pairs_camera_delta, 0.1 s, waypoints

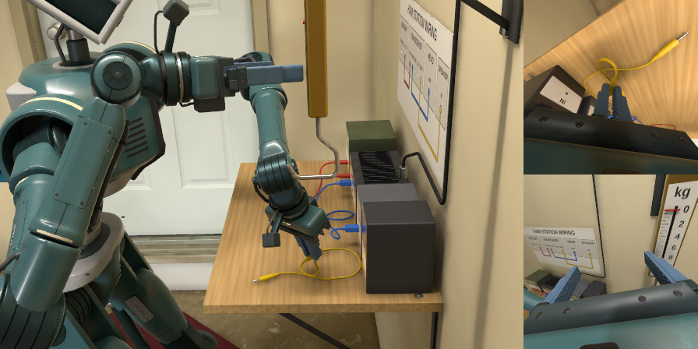R 21 -137 773, 96 -11 27, 29 21 -93, 110. L 97 148 1122, 34 71 62, -71 -23 66, 8. Base. Camera 655, -6 -91 -40

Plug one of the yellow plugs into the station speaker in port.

R: position x=+0 y=+0 z=+0 | L: position x=+24 y=+4 z=-7 rotation rx=+2.1 ry=+22.7 rz=+10.2 grip=-8 | base forward=+0 left=+0 turn_left=+0.0
